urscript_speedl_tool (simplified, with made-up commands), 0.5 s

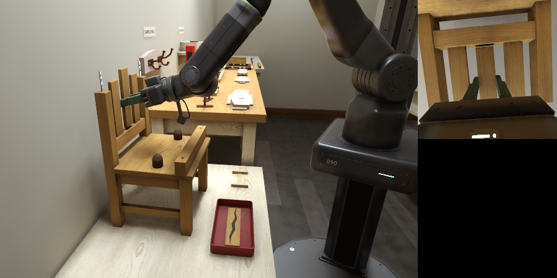R -228 195 788, -95 28 17, -17 0 -99, 37. Base. Camera 531, 0 37 93, 100 -1 0

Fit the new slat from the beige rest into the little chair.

speedl(in_tool([0.013, 0.000, 0.003, 0.00, 0.00, 0.00]), a=5)
rq_move(209)
set_base([0.000, 0.000, 0.000])
